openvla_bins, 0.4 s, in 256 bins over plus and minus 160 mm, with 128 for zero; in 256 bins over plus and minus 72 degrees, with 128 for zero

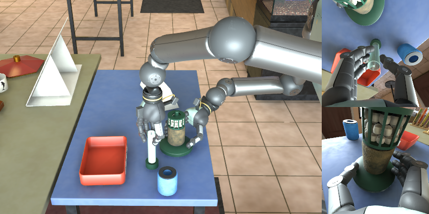R 64 107 1321, -64 63 -45, -77 -48 42, 81, tips 0 -50 145, 23 49 147, 0 49 147, -23 48 147. L -28 101 1184, -2 84 54, 51 47 -72, 21, tips 0 18 144, 23 -11 145, 0 -20 147, -23 -12 145. Base. Camera 822, 0 -85 -52

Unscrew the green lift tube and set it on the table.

128 128 128 128 128 128 172 128 128 128 128 128 128 128 128 128 128 128 128 128 128 128 128 128 128 61 128 136 129 128 122 128 128 118 130 128 122 128 128 128 128
